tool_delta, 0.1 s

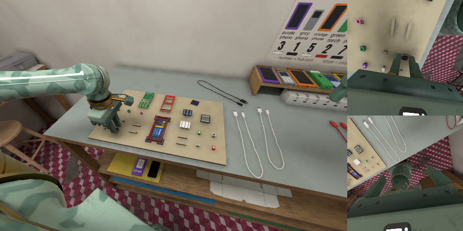R 341 142 157, 0 100 0, 88 0 -47, 110. L -223 401 313, 0 100 0, -21 0 -98, 23. Base. Head 28 47. Camera 439, 0 73 68, 100 0 0

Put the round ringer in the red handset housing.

L500500504500500500500 B500500500 E500500
